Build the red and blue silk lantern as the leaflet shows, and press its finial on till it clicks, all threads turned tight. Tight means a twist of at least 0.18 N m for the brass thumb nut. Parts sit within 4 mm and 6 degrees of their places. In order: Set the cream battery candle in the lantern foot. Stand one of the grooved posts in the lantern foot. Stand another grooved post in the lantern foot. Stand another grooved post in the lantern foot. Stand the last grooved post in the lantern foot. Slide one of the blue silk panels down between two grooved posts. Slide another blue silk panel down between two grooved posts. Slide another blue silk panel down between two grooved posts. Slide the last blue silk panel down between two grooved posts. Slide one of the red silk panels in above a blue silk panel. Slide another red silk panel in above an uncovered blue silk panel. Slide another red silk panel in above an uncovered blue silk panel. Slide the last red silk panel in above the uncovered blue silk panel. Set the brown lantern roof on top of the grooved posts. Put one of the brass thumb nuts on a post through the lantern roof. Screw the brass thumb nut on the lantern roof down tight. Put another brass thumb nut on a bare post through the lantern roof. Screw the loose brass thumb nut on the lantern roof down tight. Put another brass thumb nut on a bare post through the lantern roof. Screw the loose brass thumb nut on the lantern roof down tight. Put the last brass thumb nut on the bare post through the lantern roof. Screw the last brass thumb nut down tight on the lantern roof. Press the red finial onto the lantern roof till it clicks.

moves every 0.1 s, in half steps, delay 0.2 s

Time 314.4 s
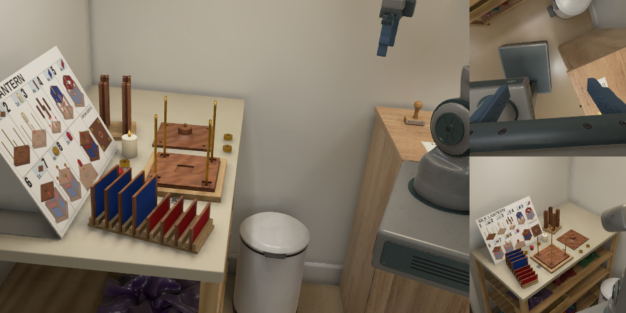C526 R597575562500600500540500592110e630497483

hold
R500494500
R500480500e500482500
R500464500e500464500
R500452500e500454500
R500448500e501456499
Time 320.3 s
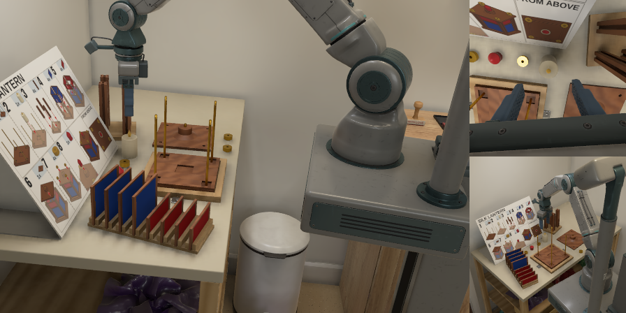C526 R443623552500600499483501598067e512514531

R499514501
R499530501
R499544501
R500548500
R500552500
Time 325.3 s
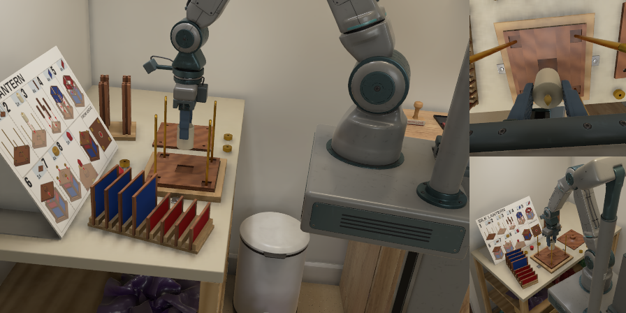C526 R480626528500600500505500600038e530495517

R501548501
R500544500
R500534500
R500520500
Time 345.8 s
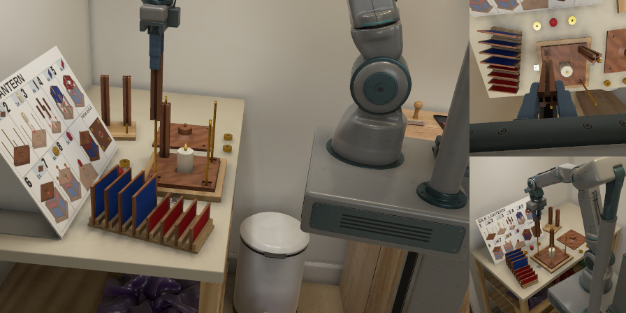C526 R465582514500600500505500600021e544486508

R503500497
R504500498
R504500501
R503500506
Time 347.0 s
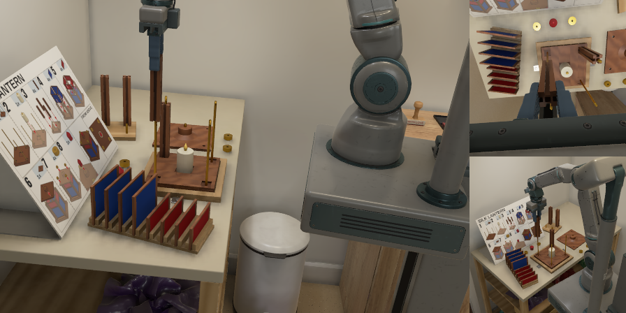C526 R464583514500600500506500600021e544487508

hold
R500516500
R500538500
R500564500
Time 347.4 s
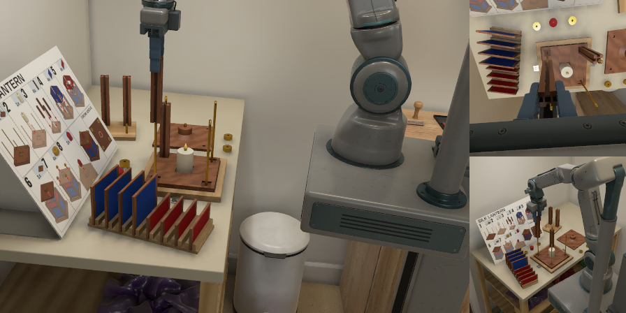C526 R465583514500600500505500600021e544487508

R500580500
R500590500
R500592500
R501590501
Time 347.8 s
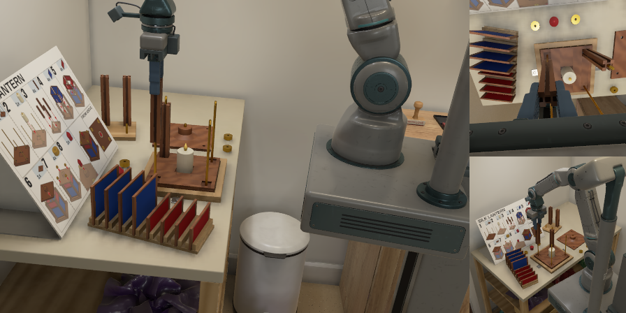C526 R465598514500600500505500600021e539489509

R500584500
R500564500
R501542499
R503520500
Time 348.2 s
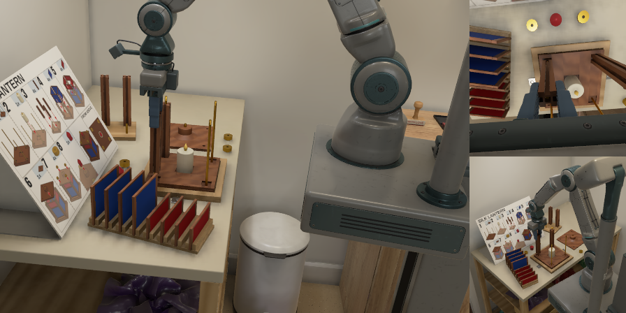C526 R465617514500600500506500600021e528495511

hold
hold
R500500500500500500515
hold
hold
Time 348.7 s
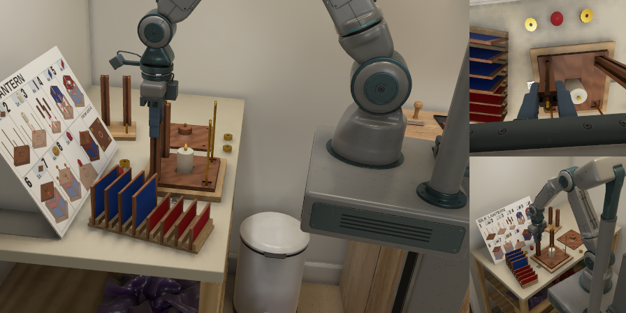C526 R465620514500600500505500600021e525497511

hold
hold
hold
R500482500
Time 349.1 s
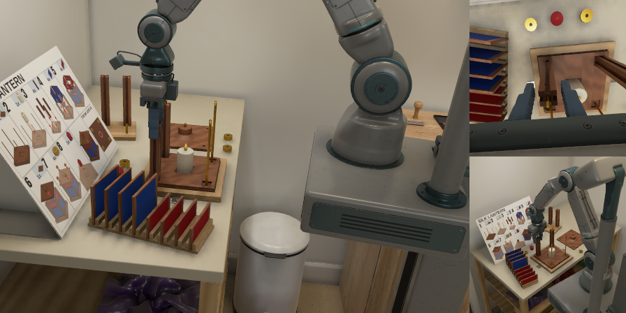C526 R465621514500600500505500600036e525497511

R500462500
R500434503
R498418509
R485428540500496500500
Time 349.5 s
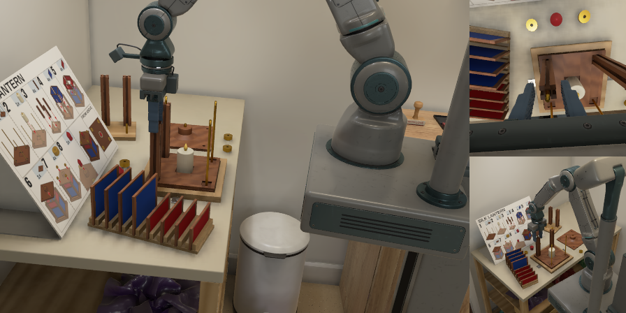C526 R465617514500600500506500600036e527496511

R471450576500494500500
R460478605499492499500
R458496614499492499503
R457506618500492500500
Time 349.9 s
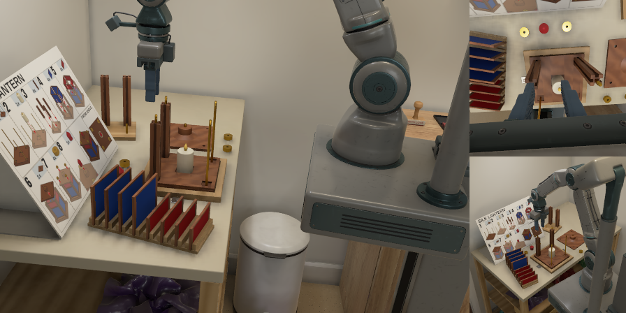C526 R460601525499600500502500600036e533492513

R455506619501490501500
R457504618501490501500
R457504618500492500500
R457504618500492500500
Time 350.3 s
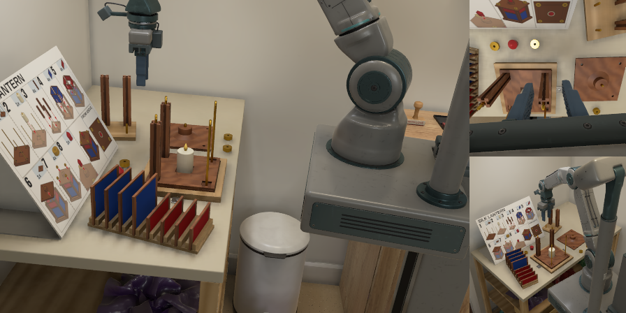C526 R451602550500600500495500600039e525500524

R457506618501492501503
R455508616501490501500
R456512612503490500500
R462522601501492499500
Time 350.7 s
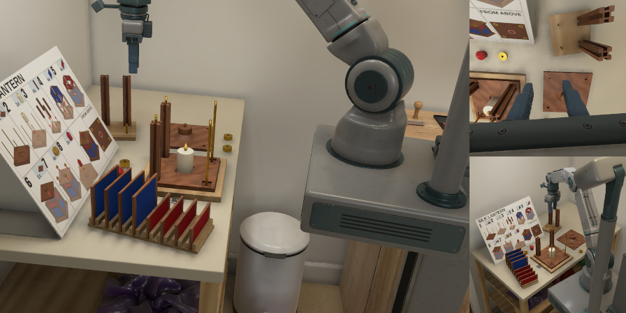C526 R441603575500600499489501599042e517512537

R469530580500494500500
R481532550
R490528523
R496514507
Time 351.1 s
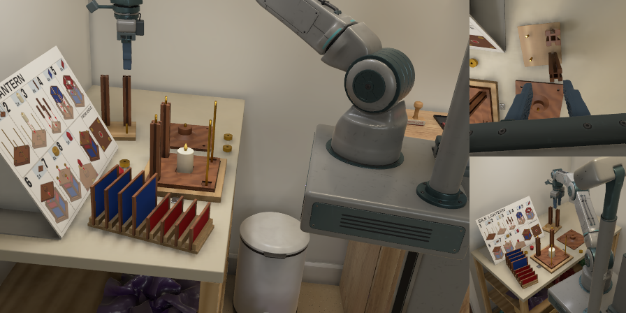C526 R433608594501600499484501599042e508533549

R499506501501500501500
hold
hold
hold
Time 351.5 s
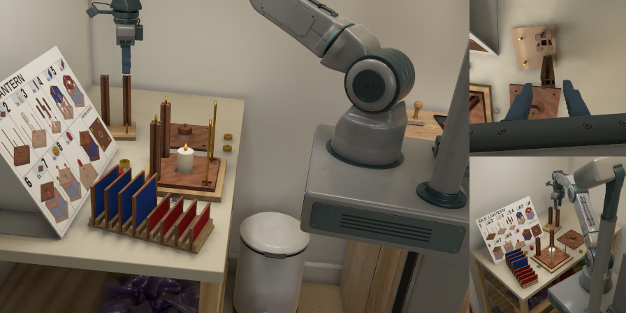C526 R433611596500600500484500599042e507538551

hold
R500512500
R500526500
R500538500
R499542501
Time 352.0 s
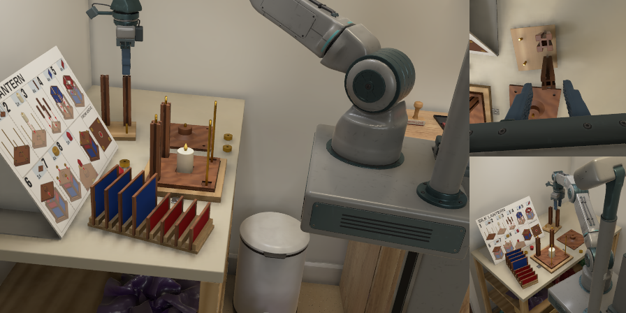C526 R433613596500600500484500599042e507537551

R500538500
R500530500
R500514500
hold
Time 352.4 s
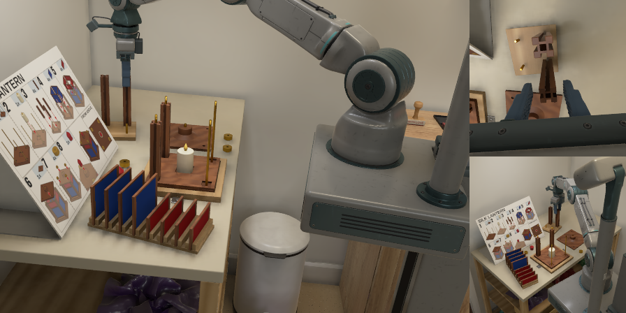C526 R432621596500600500484500599042e506541552

R500500500
R500500500500498500460
R500500500500498500460
R500500500500500500462
hold
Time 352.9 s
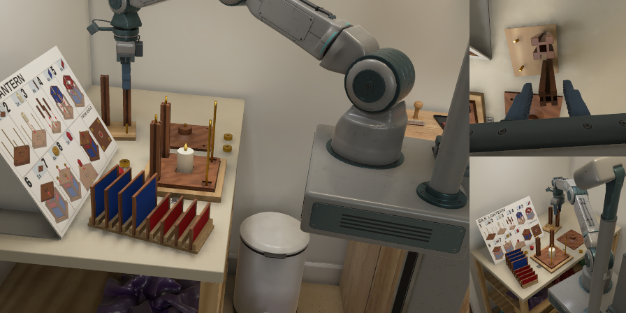C526 R432622596500600500483500599038e505541552

hold
hold
R500482500
R501462499
R506432497
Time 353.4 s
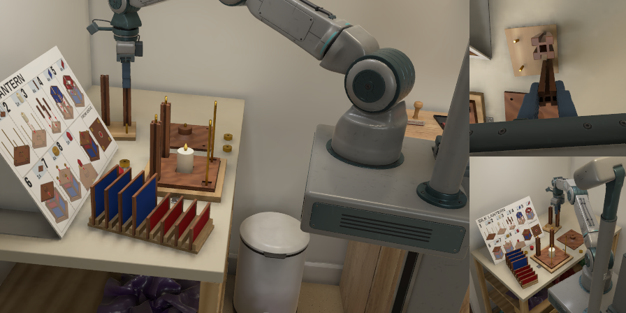C526 R432622596500600500483500599021e505541552

R514414488500502500500
R538410467500504500500
R564418445500506500500
R581430430500508500500
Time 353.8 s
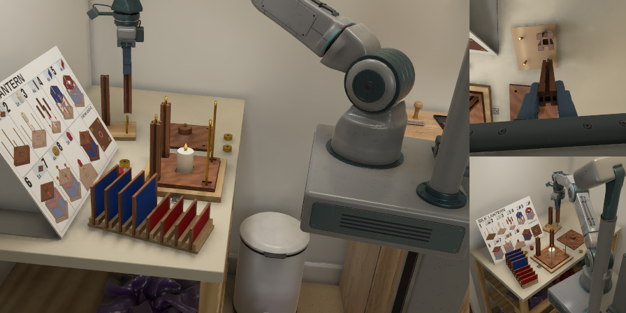C526 R434610595500600500484500599021e508534550

R586440427499508499500
R588446426499508499500
R589446424499510499500
R589448421499510499500
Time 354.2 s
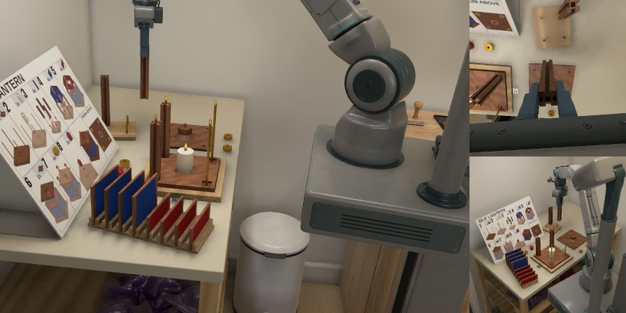C526 R449595582499600500489500599021e522509540

R587448423499508499500
R587448423500508500500
R589448424500510500500
R590450423499510499500
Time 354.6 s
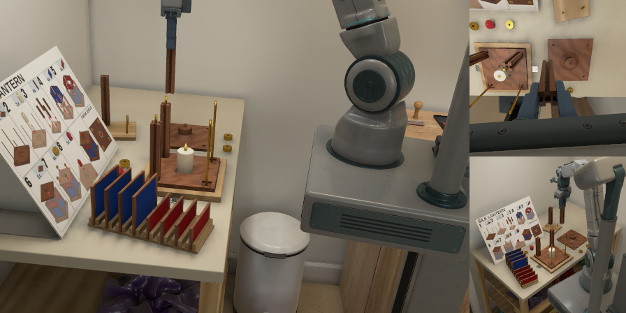C526 R468584566499600500495500600021e540492527

R586456424499508499500
R578478430499508499500
R564502442499506499500
R537520466
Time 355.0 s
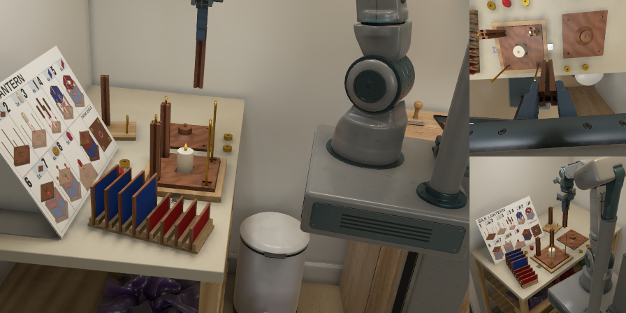C526 R487573550499600500502500600021e561482512

R512528490
R500520500
R499508501
hold
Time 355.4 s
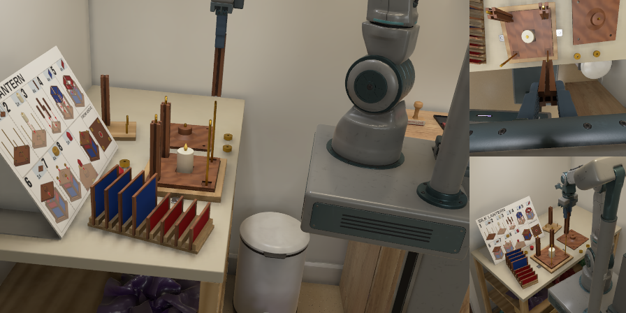C526 R497575542499600500505500600021e569481506

hold
hold
hold
R500500500
R499504501500502497500
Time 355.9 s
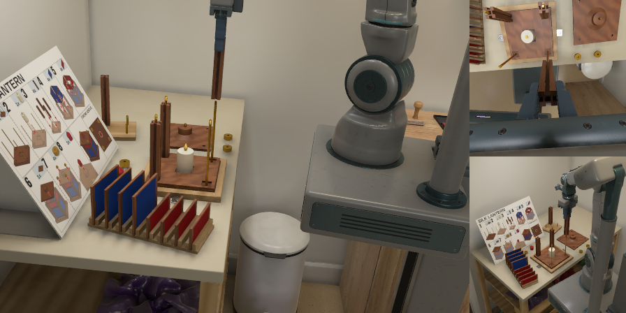C526 R496577542499600500505500600021e568481507

R497508500
R497510500
R500512500
R501512501
R500512500
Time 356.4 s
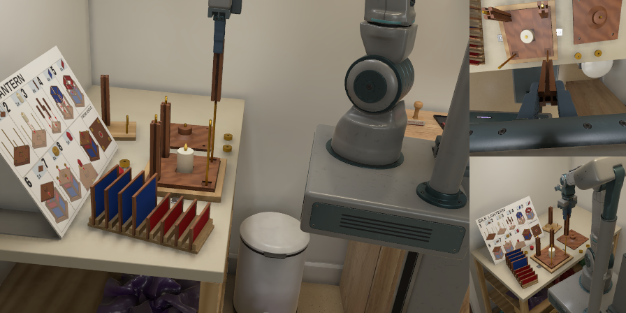C526 R496579542501600500506500600021e567481508

R500512500
R500512500
R500510500
R500510500
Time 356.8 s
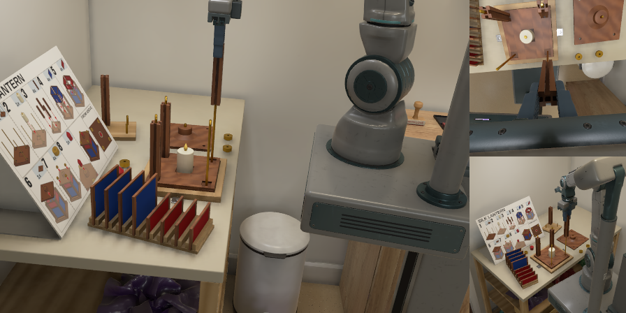C526 R496581542501600500506500600021e565481508

hold
hold
hold
R500516500
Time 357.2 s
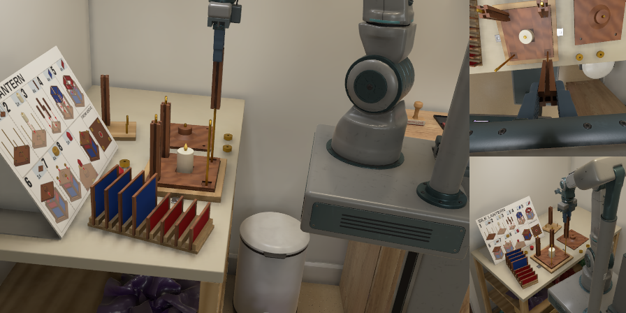C526 R496583542501600500506500600021e565481509

R500538500
R500562500
R500580500
R500590500
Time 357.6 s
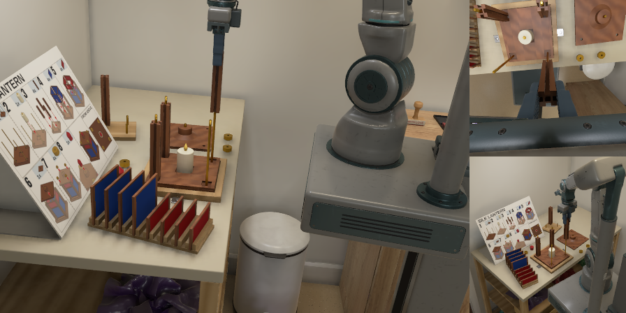C526 R496587542501600500506500600021e563482510

R500594500
R500592500
R500584500
R500562500
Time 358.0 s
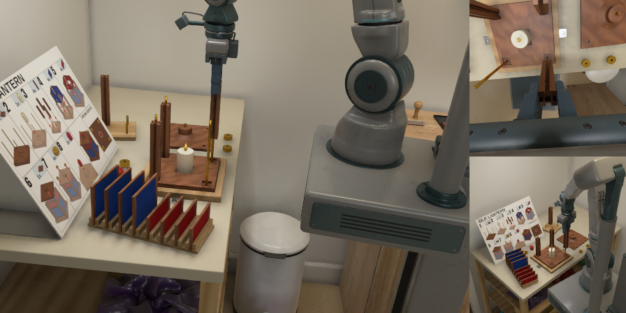C526 R496606542501600500506500600021e552485516

R501540499
R501520499
hold
hold
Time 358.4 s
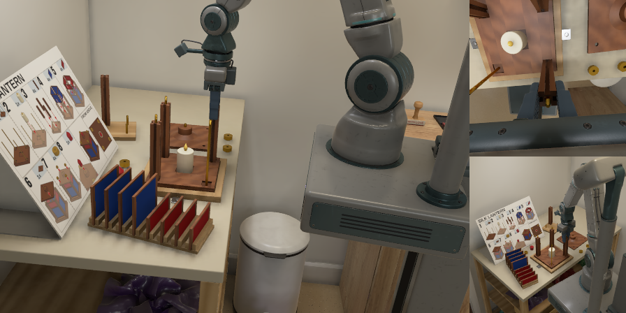C526 R496620542501600500506500600021e543489522

R500502500500500500515
hold
hold
hold
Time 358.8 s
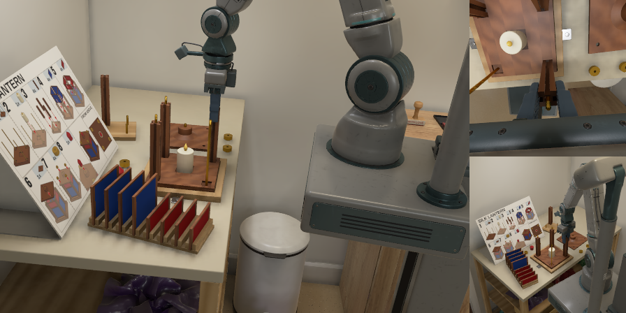C526 R496620542500600500506500600035e542490522

hold
hold
hold
R500480500
R499458501
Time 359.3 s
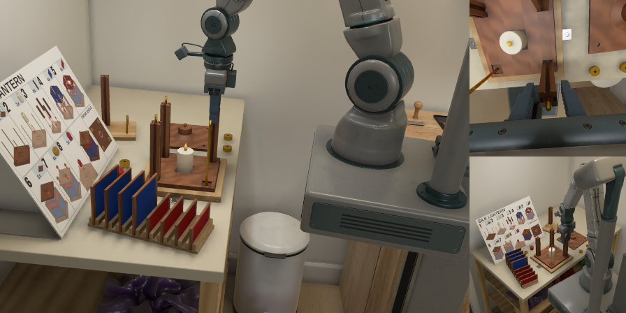C526 R496621542501600500506500600036e542490522

R497430503500498500500
R490414507500494500500
R459428527504472501500
R423458551508448500500
